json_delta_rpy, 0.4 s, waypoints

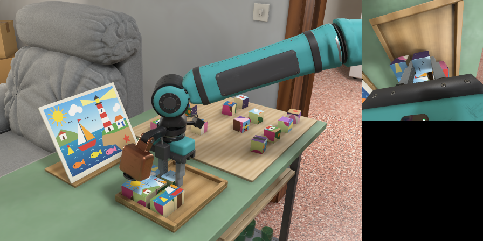R 627 394 44, 0 0 -100, -100 -1 0, 39. Camera 114 1014 577, 56 -72 -42, -79 -62 1

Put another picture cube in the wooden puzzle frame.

{"arm": {"position": {"x": 1.8, "y": 1.8, "z": -4.5}, "rotation": {"roll": 0.1, "pitch": -0.1, "yaw": 0.0}, "grip": 0.30}}
